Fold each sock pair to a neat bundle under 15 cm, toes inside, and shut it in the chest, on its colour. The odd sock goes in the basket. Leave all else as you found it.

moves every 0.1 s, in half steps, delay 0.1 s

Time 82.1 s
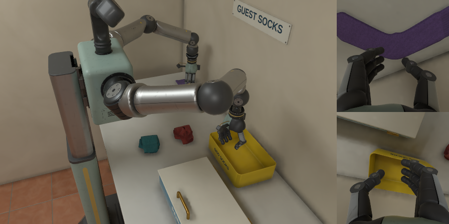C536 R564705475500600500438500578038t500471645i523527647m500527646r477527646e529607414 L533735654499600498524502597041t500530645i523472647m500472647r477472647e468630637

L496556499
L496544499498500499500
L496538499498500499500
L497534497
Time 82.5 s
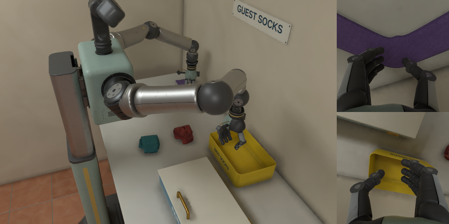C536 R564705475500600500438500578038t500471645i523527647m500527646r477527646e529608414 L533746654499600495524505597041t500530645i523472647m500472647r477472647e471638636

L499526497
L498516499
L498506499
hold
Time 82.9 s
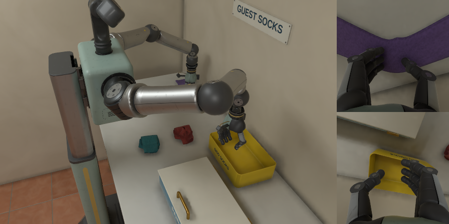C536 R564705475500600500438500578038t500471645i523527647m500527646r477527646e529607414 L533751654499600495524505597039t500529644i523472647m500472647r477472647e472642634

Lt500501501
hold
Lt500500501i500502500m500502500r500502500
L495502496t500496501i500505500m500505500r500505500
L496502494
L496502494t500495500i500505500m500505500r500505500
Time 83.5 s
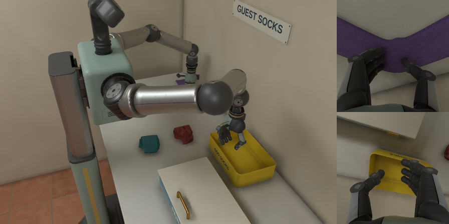C536 R564705475500600500438500578038t500471645i523527647m500527646r477527646e529608414 L533751654499600495524505597037t500528645i523474647m500473647r477474647e472642634

Lt500495500i500505500m500505500r500506500
L496502494t500495500i500505500m500505500
Lt500495500i500505500m500506500r500506500
L494502494t500495500i500505500m500506500r500506500
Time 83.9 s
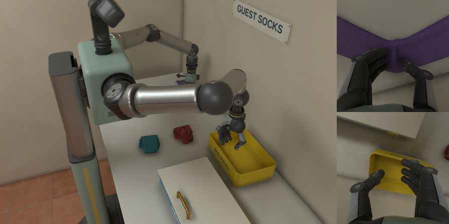C536 R564705475500600500438500578038t500471645i523527647m500527646r477527646e529608414 L533751653499600495524505597027t500524645i523480647m500479647r477480647e472641635

Lt500495500i500505500m500506500r500506500
Lt500496500i500505500m500506500r500506500
L496500494t500496500i500505500m500506500r500506500
Lt500496500i500505500m500506500r500506500
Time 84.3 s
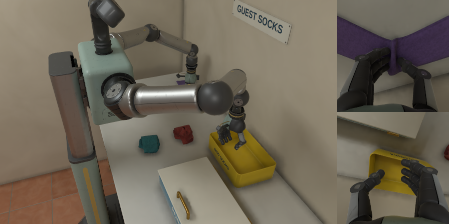C536 R564705475500600500438500578038t500471645i523527647m500527646r477527646e529608414 L533751653499600495524505597015t500519645i523485647m500486647r477487647e471641635

Lt500496500i500505500m500506499r500506499
L495500496t500496500i500505500m500506499r500506499
Lt500496501i500505500m500506500r500506500
L495500496t500496500i500505500
